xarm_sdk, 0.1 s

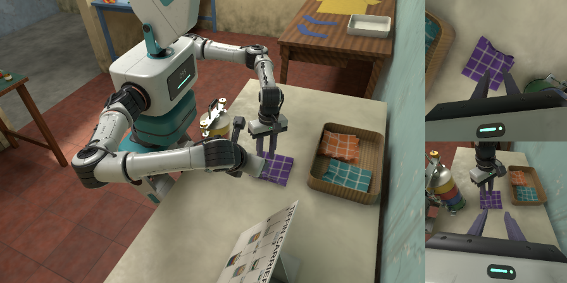R 506 -246 228, 14 69 -71, 98 -20 0, 49. L 488 -56 68, 1 -4 -100, -76 -65 2, 35. Base. Camera 661 -837 855, -33 67 -66, 92 39 -6
right.set_servo_cartesian([506.1, -246.5, 228.0, -179.8, -44.7, 78.3])
right.set_gripper_position(324)
left.set_servo_cartesian([488.5, -55.9, 67.7, 178.9, -2.4, -49.1])
left.set_gripper_position(236)
base.move(0.0, 0.0, 0.0)

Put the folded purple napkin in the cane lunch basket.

right.set_servo_cartesian([506.3, -246.8, 228.0, -179.8, -44.7, 78.3])
left.set_servo_cartesian([482.9, -54.4, 64.7, 179.3, -1.8, -56.6])
